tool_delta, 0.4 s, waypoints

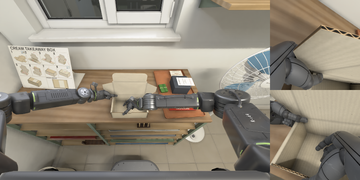R -66 564 298, -69 65 -30, -7 36 93, 42, tips 11 4 104, 12 81 105, 5 36 62, -8 34 56, -18 33 50. L -124 556 396, 94 34 -5, 16 -55 -82, 0, tips 13 -33 103, 14 -48 106, 5 -36 59, -8 -34 52, -17 -34 47. Base. Head 0 52. Camera 1403, 0 78 62, 100 0 0

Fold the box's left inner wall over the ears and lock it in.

R509495463480480474506t501494500m500500500r500500500l500500500 L481506411503486519514t501514502i499488502m500500496r500500497l500500497 B500500500
